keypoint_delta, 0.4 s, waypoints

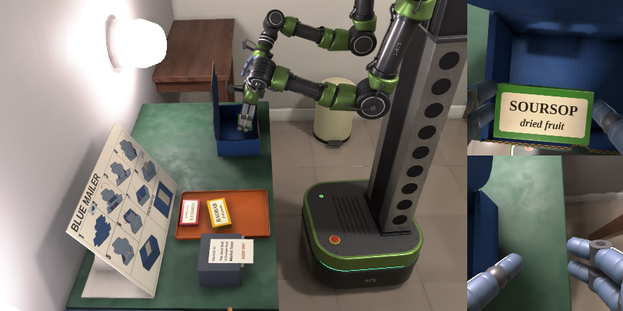R 14 817 1474, -50 87 -1, -1 0 100, 39, tips 0 -29 145, 12 28 146, -12 28 147. L -5 844 1218, -29 96 -4, 0 4 100, 82, tips 0 49 146, 12 -50 147, -12 -50 147. Base. Camera 953, -3 64 77, 100 5 0

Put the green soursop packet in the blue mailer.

R500500500500500505500500496t500500500i500500500m500500500 L496578544500498486500501516t500491500i500507500m500506500 B500500500
